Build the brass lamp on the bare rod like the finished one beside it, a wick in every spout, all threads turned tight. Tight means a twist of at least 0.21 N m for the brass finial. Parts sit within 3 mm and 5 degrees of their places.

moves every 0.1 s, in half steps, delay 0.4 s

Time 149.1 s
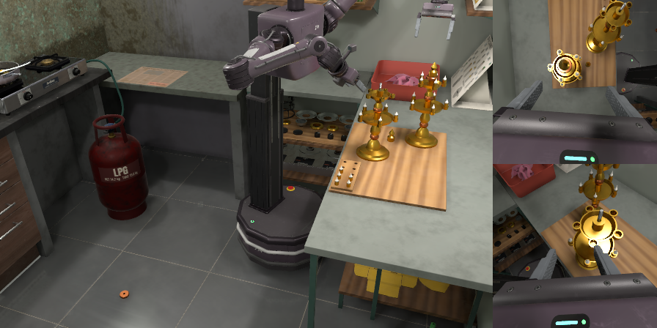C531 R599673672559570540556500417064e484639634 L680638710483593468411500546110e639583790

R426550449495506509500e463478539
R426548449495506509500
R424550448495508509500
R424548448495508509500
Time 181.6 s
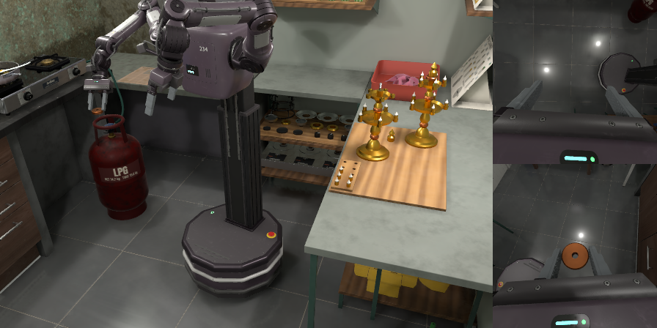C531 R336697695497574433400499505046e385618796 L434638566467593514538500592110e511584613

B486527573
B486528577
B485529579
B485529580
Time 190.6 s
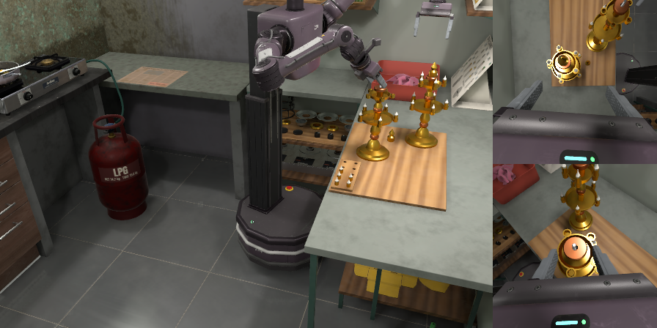C531 R620668670559574533550500413053e511639627 L681638714484593468410500544110e638584793

R460580492510522482500
R472578506508524484500
R483570514506524484500
R492554519506520487500
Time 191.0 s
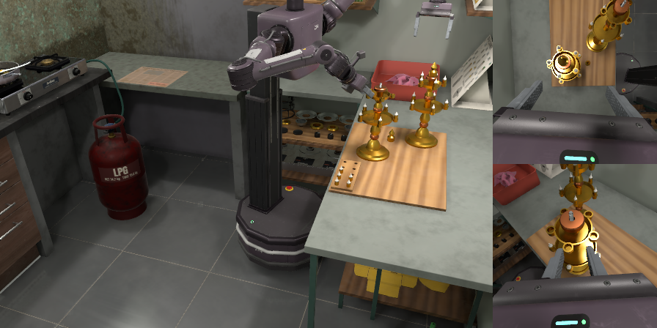C531 R608678663567565535547499412038e486639633 L680638713484593468410500544110e638584793

R495534519505514491500
R497514513
hold
R500498503
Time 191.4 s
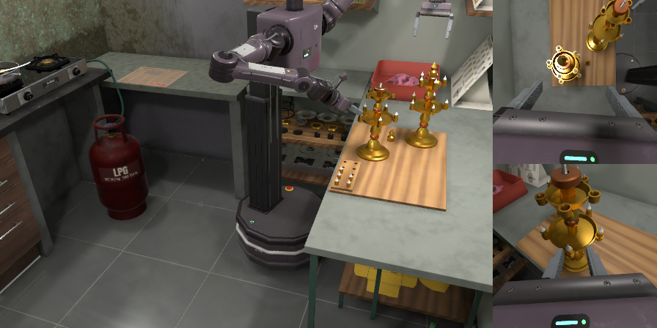C531 R602695664580554526531499405038e474635640 L680638714484593468410500544110e638584793

hold
hold
hold
R499498504
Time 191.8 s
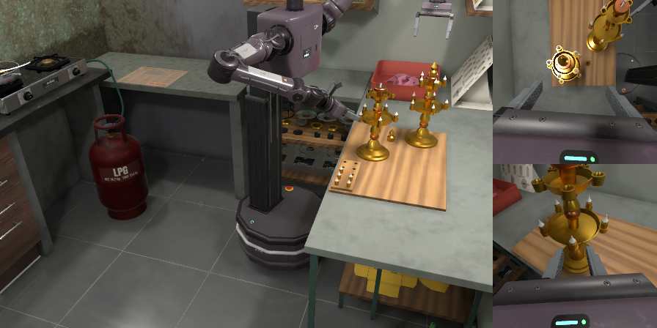C531 R601700666584550522525500403038e473635640 L680638714484593468410500544110e638584793

hold
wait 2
R513508506
R526514509
R528516510
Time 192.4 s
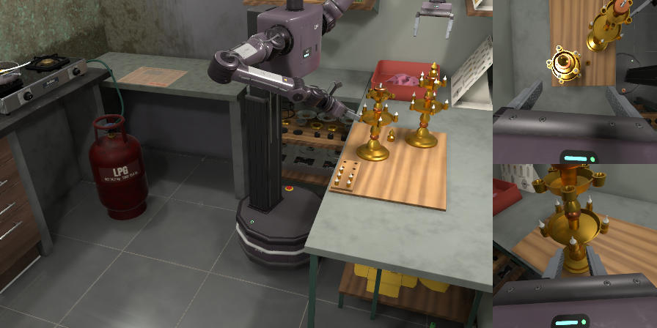C531 R601699666584550522525500403038e474635640 L680638714484593468410500544110e638584793

R522512508498500499500
R511506506
R502500504
hold
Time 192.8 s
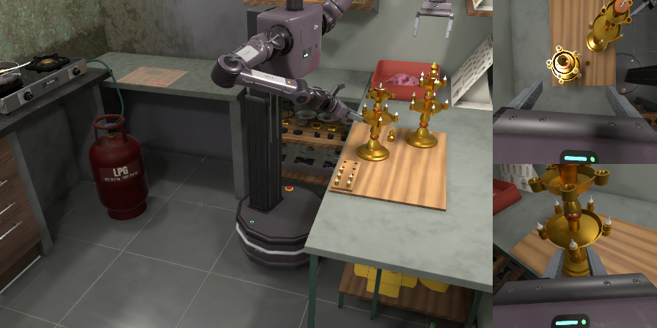C531 R605702667584550522525500403038e477638638 L680638714484593468410500544110e638584793

R499498502500500500480
hold
hold
hold
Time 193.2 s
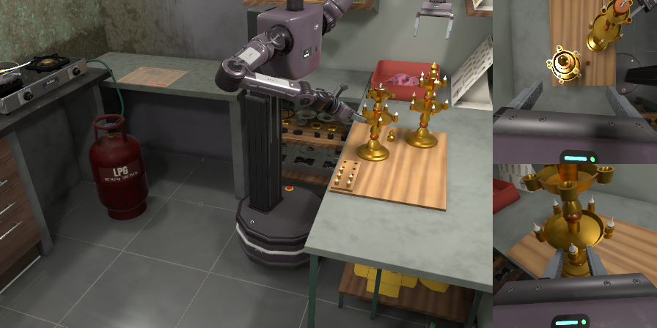C531 R607703668584550522526500403038e479642637 L680638714484593468410500544110e638584793

hold
hold
R499498502500500500513
hold
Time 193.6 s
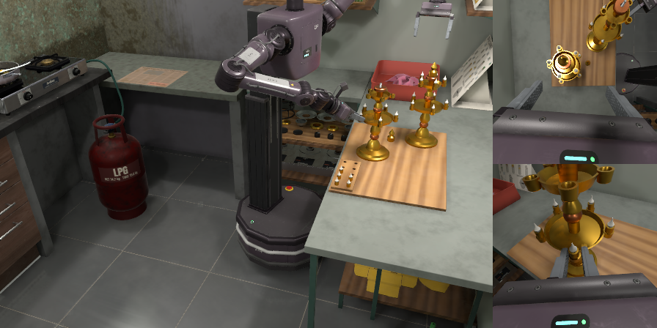C531 R607703668584550522526500403021e480642637 L681638714484593468410500544110e638584793

hold
hold
hold
hold
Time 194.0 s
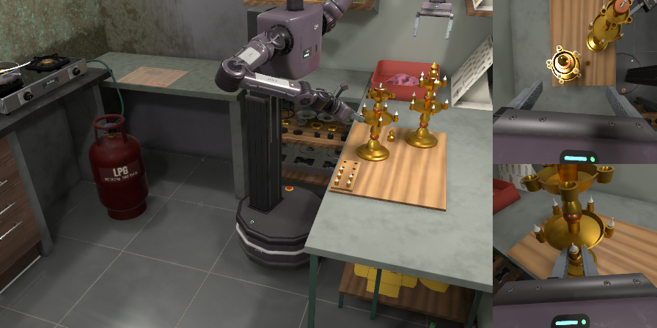C531 R607703668584550522526500403021e480642637 L681638714484593468410500544110e638584793

hold
hold
R497500500
hold
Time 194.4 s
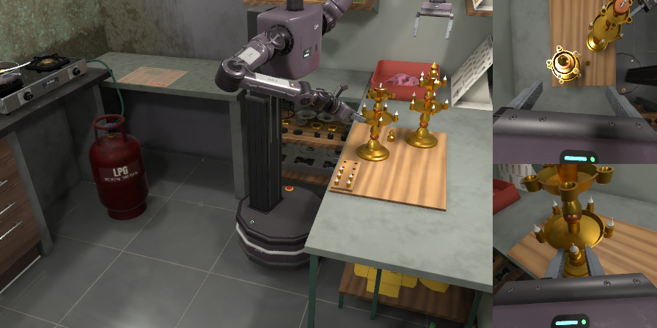C531 R607703668584550522526500403034e480642637 L681638714484593468410500544110e638584793

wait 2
R483490499
R467482493500498500497
R457486486497496503500
R457498477496494507500
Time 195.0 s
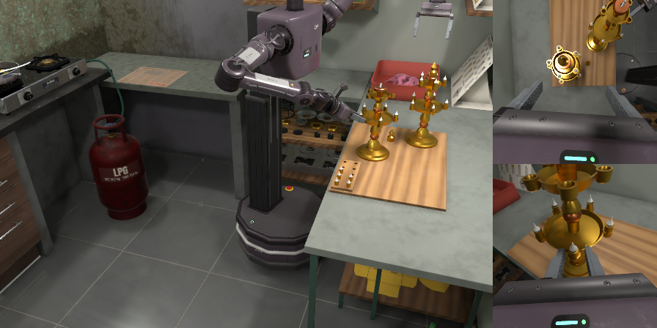C531 R607703667584550522526500403034e479642637 L681638714484593468410500544110e638584793

R459520461492488516500
R462542448489482522500
R464558439488480527500
R467566436487480528500
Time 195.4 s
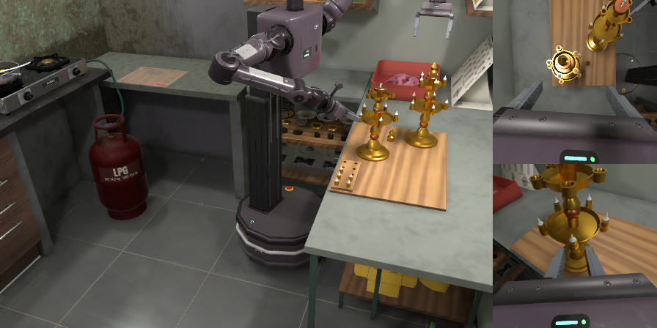C531 R600701665582552523527499404033e474636640 L680638714484593468410500544110e638584793

R465570435487480528500
R465572432486480527500
R467570434487482525500
R468564438488482524500
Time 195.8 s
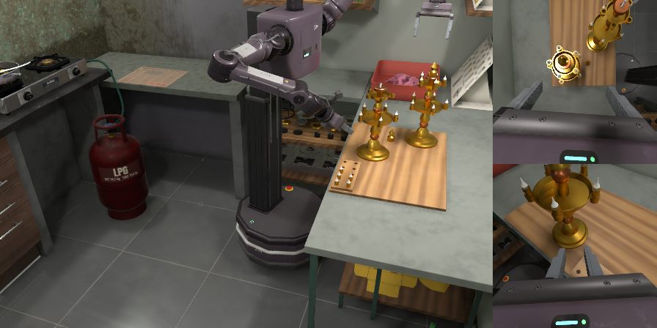C531 R592711653569567528540498408031e473634640 L681638713484593468410500544110e638584793

R473548451490486518500e541524482
R480532468494492513500e531514487
R489514485496496507500e520506491
R494502498497498503500e507504498
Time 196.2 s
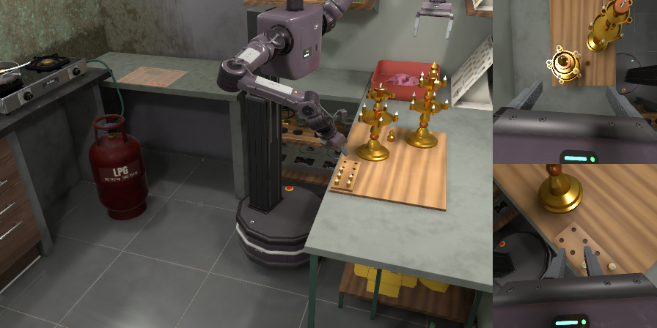C531 R585727638550581530553499415031e481642636 L680638713484593468410500544110e638584793

hold
hold
hold
hold
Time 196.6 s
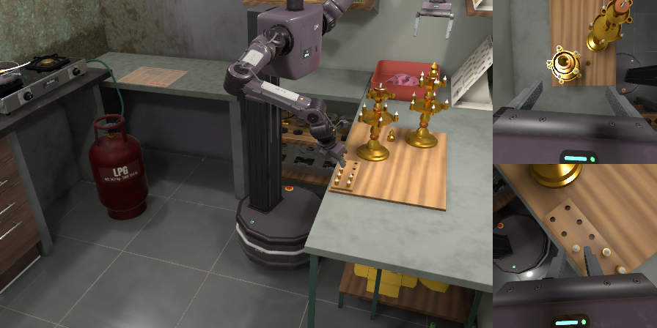C531 R581733631541586530559500419031e486645633 L680638713484593468410500544110e638584793

hold
R502498504
hold
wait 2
R505516504
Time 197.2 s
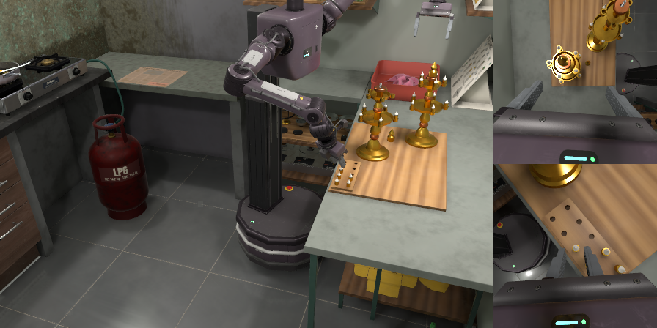C531 R581733631541586530559500419031e486645634 L680638713484593468410500544110e638584793

R508532506
R508538506
R506532505498500499469
R503520505
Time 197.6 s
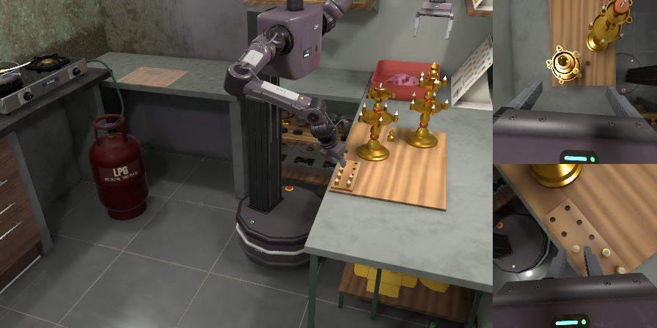C531 R582733631541586530559500419031e487645633 L680638714484593468410500544110e638584793

R501508506
R500502503
hold
hold
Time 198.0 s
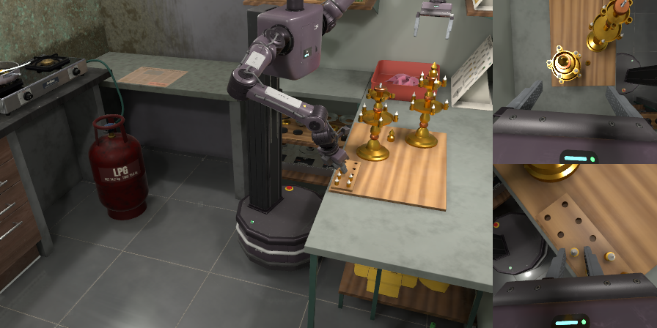C531 R583741632541586529559500419031e490648633 L681638713484593468410500544110e638584793

hold
hold
hold
R500480503
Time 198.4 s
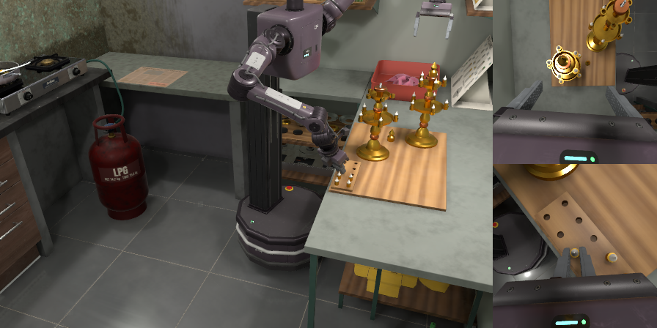C531 R583742632541586529559500419015e490649633 L680638714484593468410500544110e638584793

R502460504
R513442506499502502500
R528430507500504500500
R545420511500504500500
R556416517
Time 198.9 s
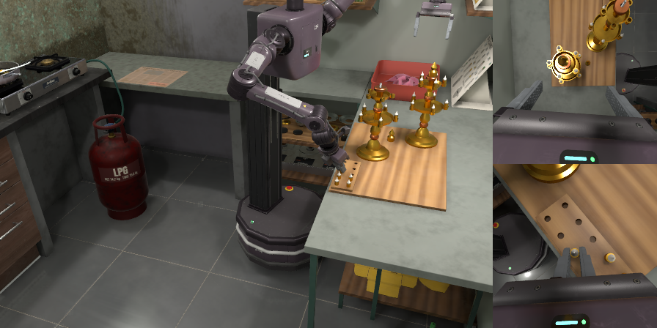C531 R584739632541586529559500419015e490648633 L680638713484593468410500544110e638584793

R562416520
R565418522
R565418525500498500500
R562420528500496500500e570490485
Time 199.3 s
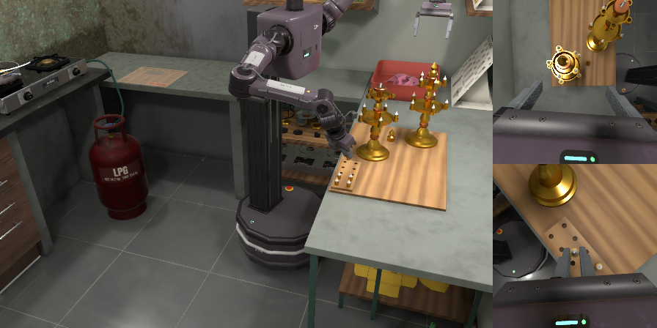C531 R591724634542587528556499417015e490646632 L680638714484593468410500544110e638584793

R563420531500494500500e577476486
R564422535500492500500e576462490
R565424538500490500500e576450496
R564424542500490500500e577440498
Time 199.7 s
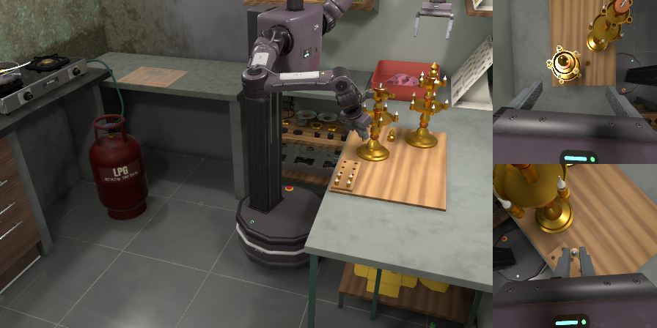C531 R605706639541587529557500418015e501647629 L681638713484593468410500544110e638584793

R559426548500488500500e573434506
R556430554500484500500e568426512
R551432563500482497500e569430520
R542438571498480499500e565438525
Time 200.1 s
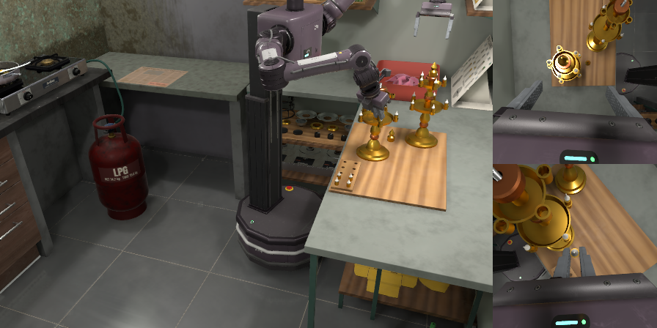C531 R620689646539587531563500422015e517638627 L681638714484593468410500544110e638584793

R527452580500480500500e553456523
R511466581500480500500
R495484569501486498500
R486494551501492498500
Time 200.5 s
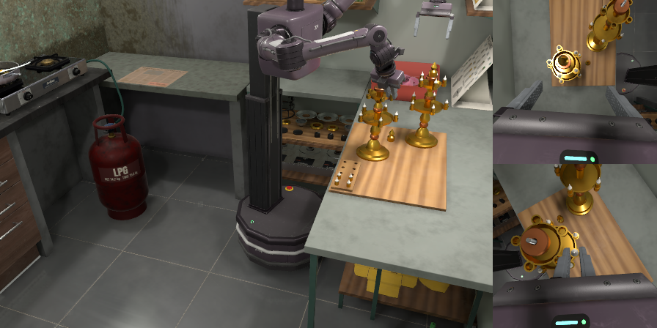C531 R632674658535587536572500430015e531623629 L681638714484593468410500544110e638584793

R488500527
R494500508500498500500
hold
hold
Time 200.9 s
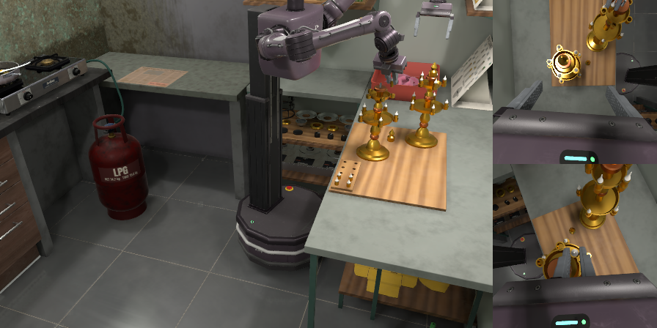C531 R634668674531587540580499440015e539617633 L681638714484593468410500544110e638584793

hold
hold
R496498502
R494498501
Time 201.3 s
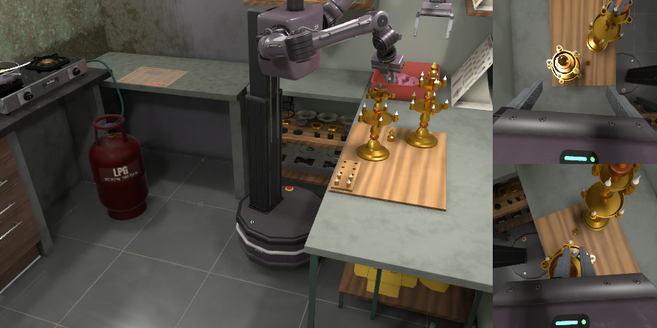C531 R633668676530587540581500441015e539617632 L681638714484593468410500544110e638584793

hold
hold
hold
R493502515
R487506528
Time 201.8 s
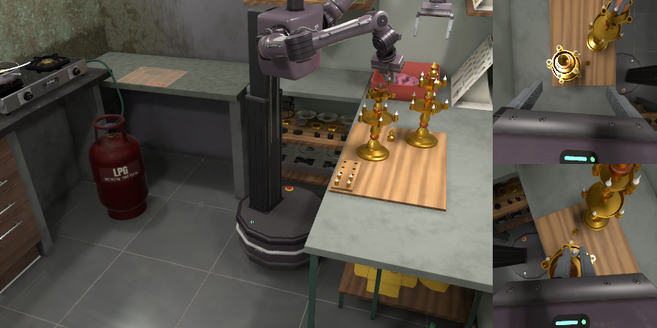C531 R633668676530587540581499441015e539617632 L681638714484593468410500544110e638584793

R486512530
R489516522
R493518512
R496520502
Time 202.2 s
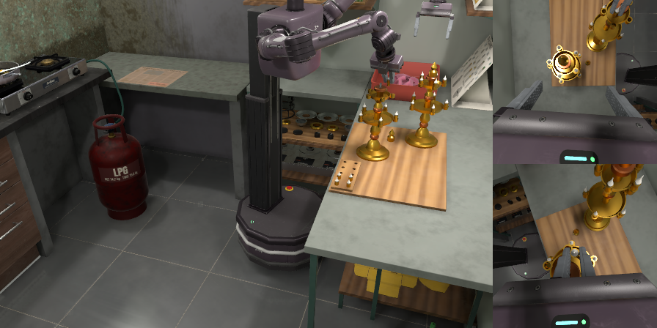C531 R632669678530587540581500441015e539617632 L681638714484593468410500544110e638584793

R497518500
R499516502500500500510
R499512502500500500509
R497506500
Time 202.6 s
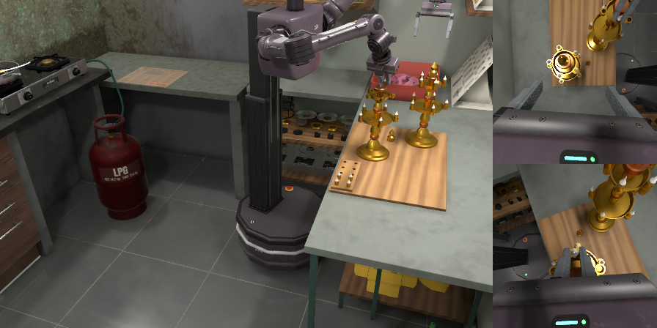C531 R631673682530587540581499441015e539619632 L681638714484593468410500544110e638584793

R497502500
hold
hold
hold
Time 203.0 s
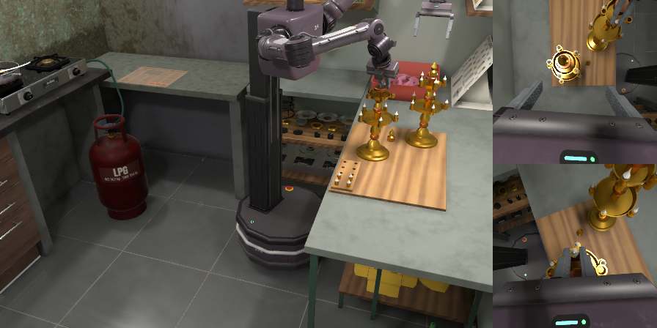C531 R631676682530587540581500441016e539621631 L681638714484593468410500544110e638584793

hold
hold
R491480492
R483460483500500500503
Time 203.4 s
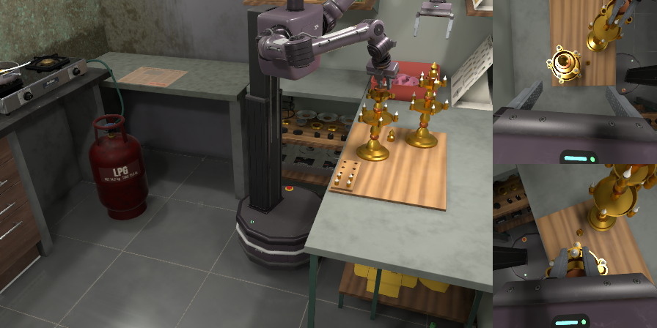C531 R631676682530587540581500441024e539621631 L681638714484593468410500544110e638584793

R475444471
R467442462499498502504e472462503
R459462453495494503500e466450506
R455492445491492505506e466456506
R450528438486490507500e469468506
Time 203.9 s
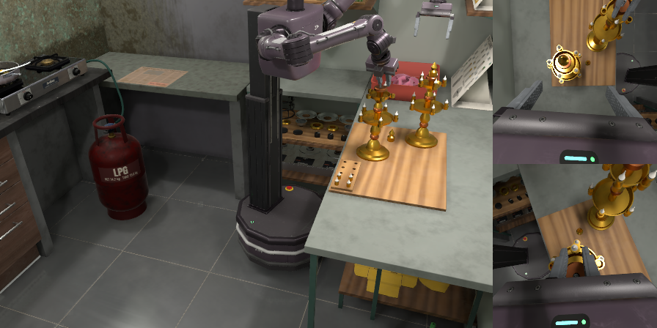C531 R629671679530587540581500441024e537620631 L681638714484593468410500544110e638584793

R447556433482490509500e472482503
R447572433482490509500
R451580436482488509500
R454584439482488509500
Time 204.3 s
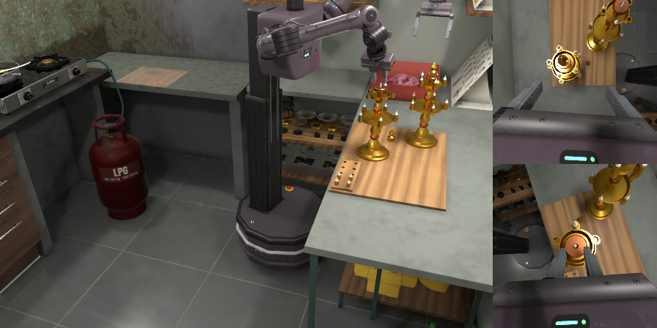C531 R620666668526589537583499445030e528611631 L681638714484593468410500544110e638583793

R459586443484490507500
R461588444484492507500
R463588444485492509500
R465588445485492509500
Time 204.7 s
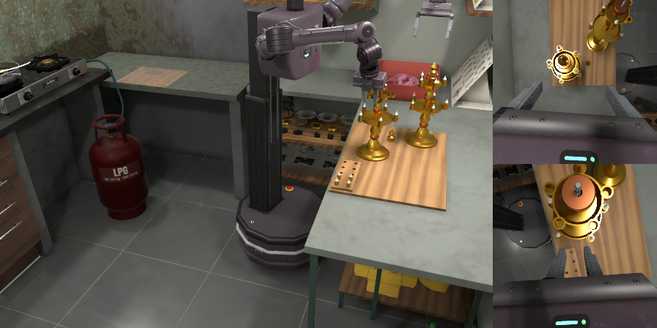C531 R609682653517595527588498452030e523611631 L681638714484593468410500544110e638584793

R468588445485492506500
R468588445485492506500
R466588444486492507500
R467584442488492505500
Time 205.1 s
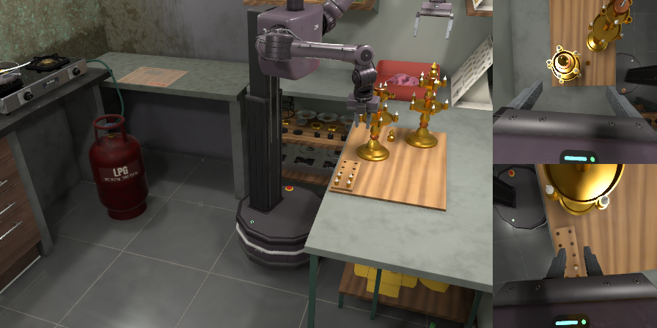C531 R601702640509598517591498459030e521616629 L681638714484593468410500544110e638584793

R469578443488492505500
R474560456489494504500
R483540470492496504500
R491518485
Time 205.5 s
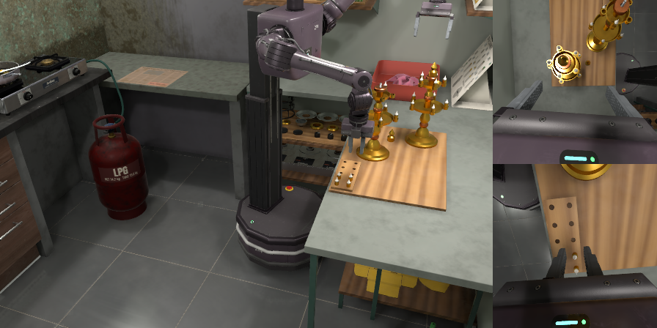C531 R594722627503600507593499465030e523622628 L681638714484593468410500544110e638584793

R495504496497498500500
hold
hold
hold
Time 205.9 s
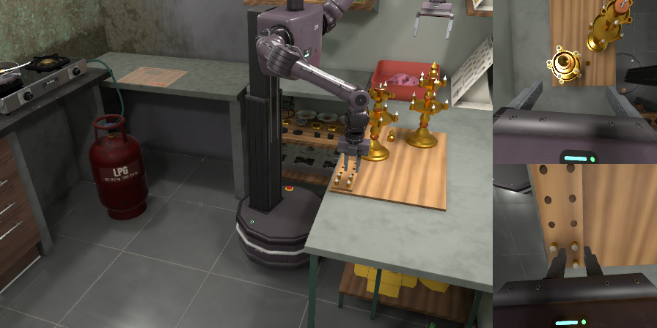C531 R589734618500600501595500468030e525627627 L681638713484593468410500544110e638584793

hold
R500498503
R502498504
hold
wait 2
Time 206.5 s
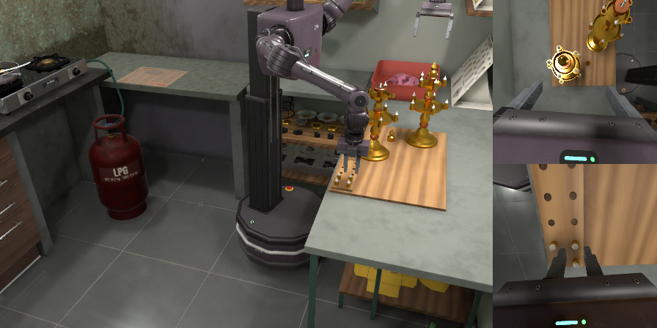C531 R589734618500600500595500469030e525627627 L681638714484593468410500544110e638584793

R499514502
R499532502
R499538502
R497532500500502500470
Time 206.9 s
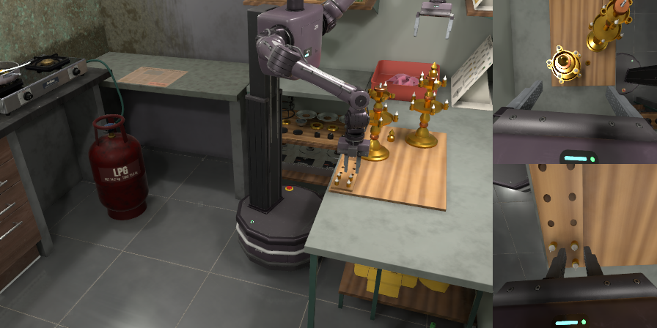C531 R590734618500600500595500469030e525627627 L681638714484593468410500544110e638584793

R497520503
R497508503
hold
hold
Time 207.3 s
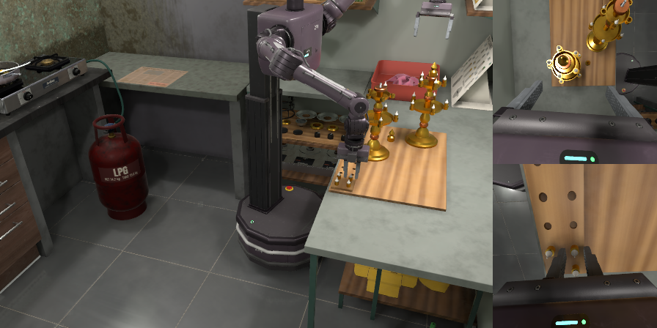C531 R590741618500600500595500469030e527630627 L681638714484593468410500544110e638584793

hold
hold
hold
R499480502
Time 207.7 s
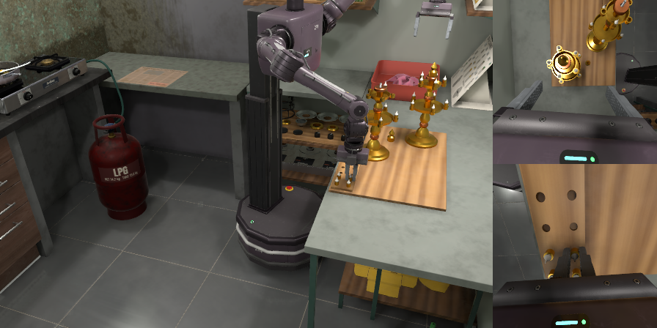C531 R589743618500600500595500468014e528631627 L681638714484593468410500544110e638584793

R499458504
R502438520500498500500
R504424539e490466502
R507416555500498500500e493460505
R509414564500496500500
R508414569500494500500
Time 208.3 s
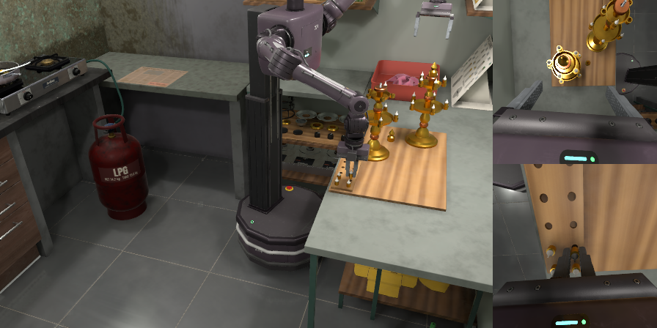C531 R590737619500600500595500468014e526629627 L681638713484593468410500544110e638584793

R510416570502494501500
R511418571502492501500
R515418572500492500500e524450518
R517420574500492500500e529436524
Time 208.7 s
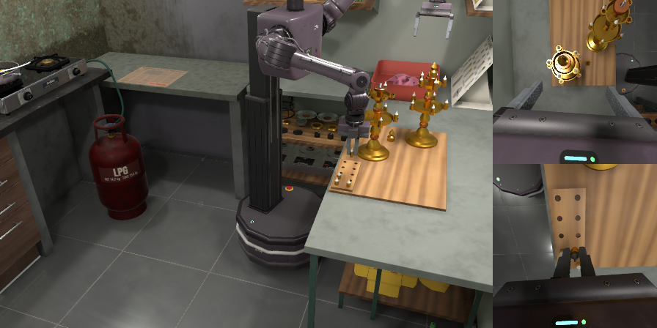C531 R591719631501600500596499471014e523621628 L681638714484593468410500544110e638584793

R519420575502490501500e531430531
R521422575502488501500e533434535
R524424574500488500500e535434542
R529426575500486500500e538442545
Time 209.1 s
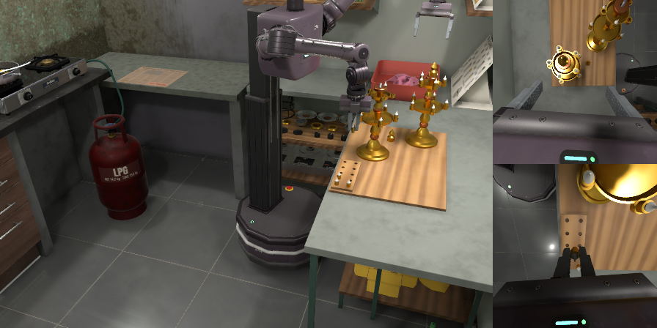C531 R595701646501600500597499477014e524613630 L681638713484593468410500544110e638584793

R536432576500486500500e542444550
R545442574501484498500e549448556
R552454569501484498500e555462553
R549472554500488500500
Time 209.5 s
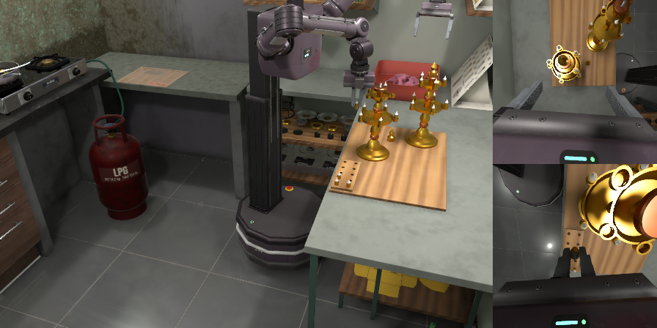C531 R600684662500600500599500485014e530597638 L681638714484593468410500544110e638584793

R539490535500492500500
R520500517
hold
R496498499501500498500
